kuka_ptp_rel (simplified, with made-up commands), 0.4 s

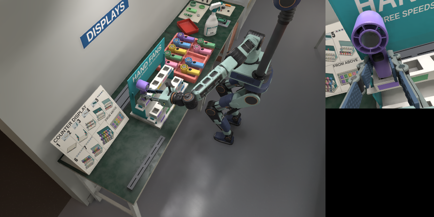R joints -85 68 -26 41 -50 66 99, 455 659 211, 94 -3 -34, -4 -100 -1, 34. Torso joints 291. Base. Camera -24 1387 1266, 27 -52 -81, -89 -45 0

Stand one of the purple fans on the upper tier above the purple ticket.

PTP_REL {A1 -0.07, A2 2.17, A3 -0.30, A4 0.47, A5 -0.12, A6 -1.10, A7 2.42}
GRIP(23.9)
